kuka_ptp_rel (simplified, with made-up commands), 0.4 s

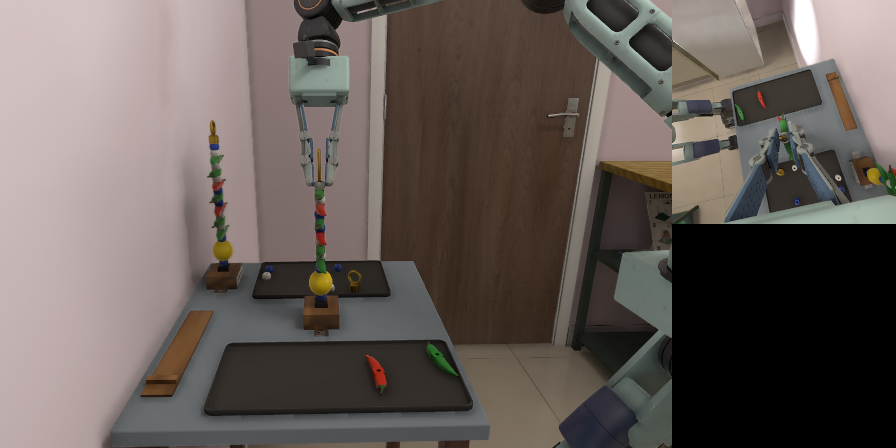R joints 47 42 23 61 8 89 -114, 543 -232 1021, 4 42 -91, 100 -9 0, 18. Torso joints 286. Camera 598 501 1170, -10 -95 -30, -99 11 0

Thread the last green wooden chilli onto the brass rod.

PTP_REL {A1 0.18, A2 0.48, A3 -0.09, A4 -1.44, A5 -0.13, A6 1.09, A7 -0.20}
GRIP(31.4)
